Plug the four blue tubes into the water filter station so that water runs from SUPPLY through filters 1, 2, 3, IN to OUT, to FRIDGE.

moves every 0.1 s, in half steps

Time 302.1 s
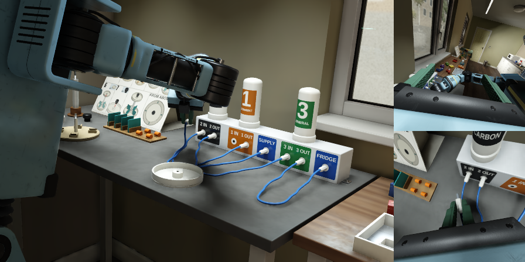C515 R503589613507583555599500486013e516539508 L444470589587507451451498413110e354531616

R561518476498536499500
R561520476498534499500e507500485
R558522477500534500500
R560524478500536500500
R560528478500536500500
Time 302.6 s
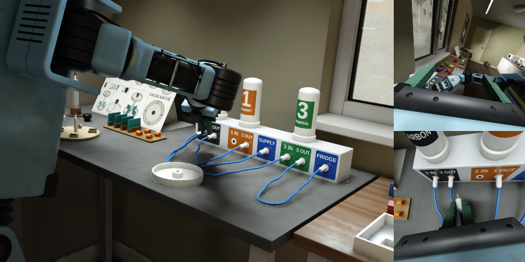C515 R521596606527583548587500451013e517541504 L444470589587507451451498413110e354531616

R563528483500534500500
R559534486500532500500
R546534494500522500500
R532528504500512500500
R515516505
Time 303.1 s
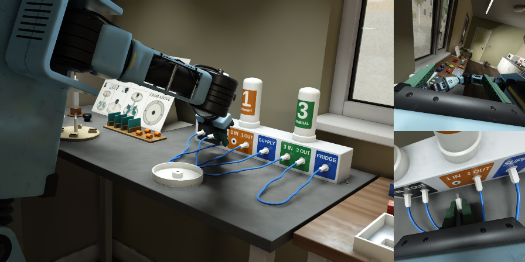C515 R534603604536583542575501433013e515545505 L444470589587507451451498413110e354531616

R504506501
hold
hold
R509500509
R520500517
R519498519
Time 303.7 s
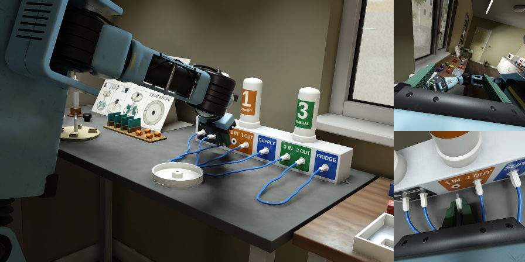C515 R536604606537583542575500433013e514545508 L444470589587507451451498413110e354531616

R516498516
R514500515501498498500
R512500515
R511500512
R511500512501500498500
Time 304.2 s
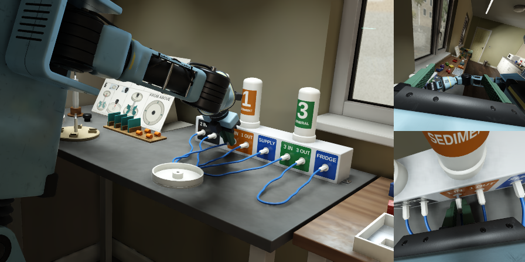C515 R540604610536583542575500434013e511544512 L444470589587507451451498413110e354531616

R509500509
hold
hold
R511500512503500499500
R516498516503500497500
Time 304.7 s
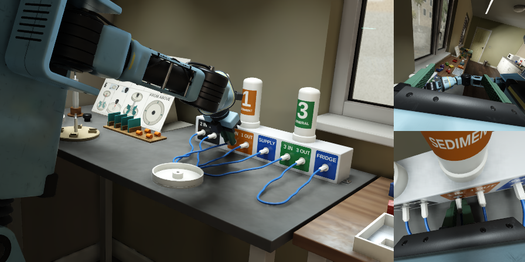C515 R540604610537583542575500434013e510544513 L444470589587507451451498413110e354531616

R517498518
R517498518505500497500
R515498518
hold
R515500518506500496500
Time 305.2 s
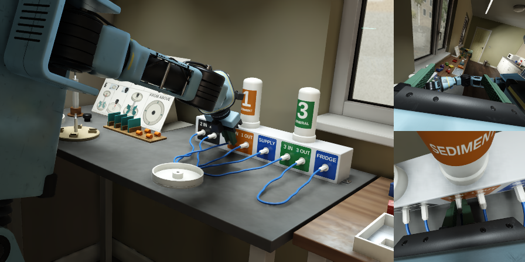C515 R541604611537583541575500434013e508544515 L443470588587507451451498413110e354531616

R516500516
R509500509503500497500
R503500503503500499500
R498500499502500501500
R497500497
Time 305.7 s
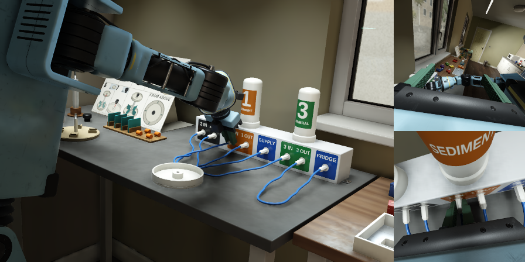C515 R541604611537583541575500433013e510544514 L444470589587507451451498413110e354531616

R497500497500500500500
hold
hold
R498500499500500500517
hold
R500500500
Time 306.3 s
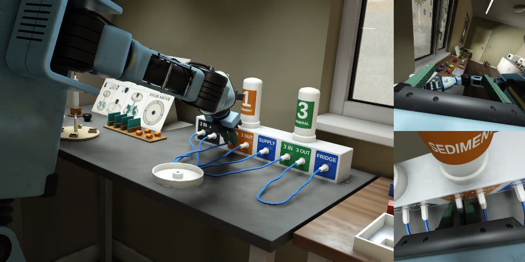C515 R541604611537583542575500433030e510544513 L444470589587507451451498413110e354531616

hold
hold
hold
hold
hold
R492482491
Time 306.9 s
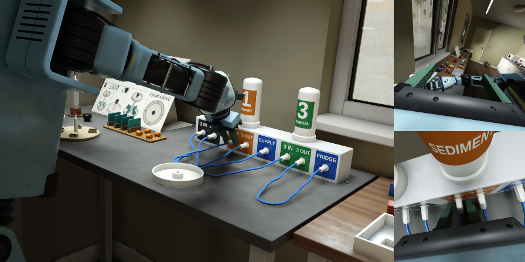C515 R541604611537583542575500433030e510544513 L444470589587507451451498413110e354531616

R483462482
R476442471497500501500
R466434461
R460432455e539468454
R456438449500500500500
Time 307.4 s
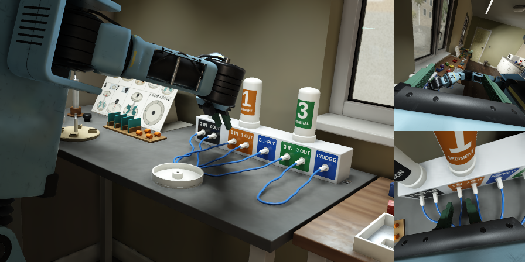C515 R532587601537583541575500433030e519538503 L444470589587507451451498413110e354531616

R458442450500500500500
R460446455
R470460465500500500500
R480474477
R489486488
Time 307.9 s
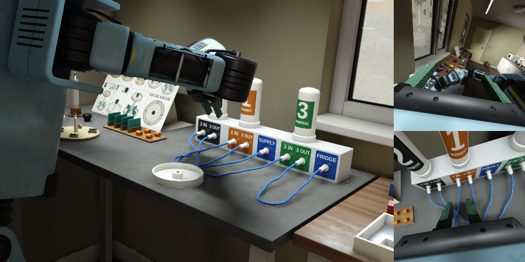C515 R523576591537583542575500433030e524533495 L444470589587507451451498413110e354531616

hold
hold
hold
hold
hold
